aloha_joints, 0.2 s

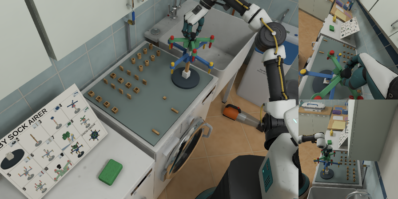R joints -1 125 48 157 -90 -64, 387 -614 1166, 0 0 -100, 82 57 0, 30, tips 15 22 125, 24 66 126, 7 68 126, -10 40 66, -22 39 59. Torso joints 232. Base. Camera 463 367 1901, 8 -61 -79, -99 -13 0
[-0.013, 2.189, 0.844, 2.747, -1.576, -1.122, 0.31, 0.015, 0.022, 0.125, 0.024, 0.066, 0.126, 0.007, 0.068, 0.126, -0.010, 0.040, 0.066, -0.022, 0.039, 0.059, 0.232, 0.000, 0.000, 0.000]

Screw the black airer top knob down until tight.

[0.114, 2.144, 0.978, 2.612, -1.490, -0.958, 0.13, 0.016, 0.038, 0.121, 0.023, 0.062, 0.124, 0.006, 0.062, 0.123, -0.010, 0.040, 0.064, -0.021, 0.040, 0.057, 0.232, 0.000, 0.000, 0.000]
